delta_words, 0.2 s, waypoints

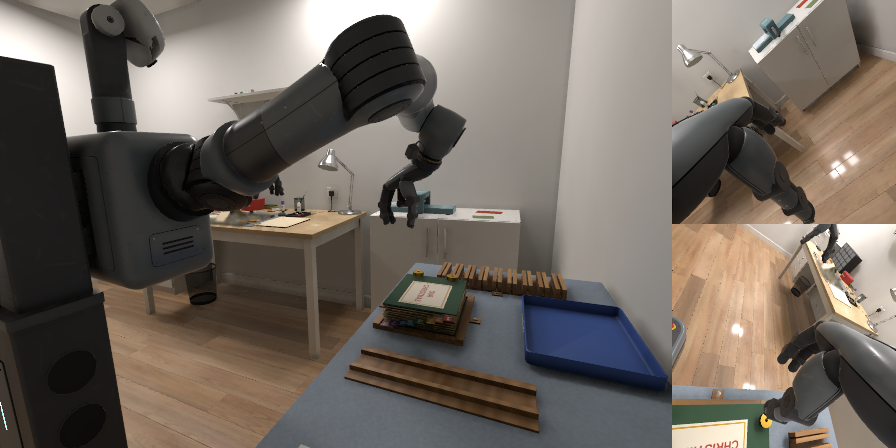R 142 146 786, 0 100 0, -59 0 81, 50, tips 17 14 124, 27 80 125, 6 80 125, -13 40 67. L -238 116 1185, 0 100 0, -51 0 -86, 96, tips 17 13 122, 29 -106 123, 6 -107 125, -18 -107 121. Base. Camera 348, -1 19 98, 100 3 0

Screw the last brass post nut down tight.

R left 28 up 22 near 14 tipaway 0 open 1t500500500i500500500m500500500r500500500 L right 0 B500500500
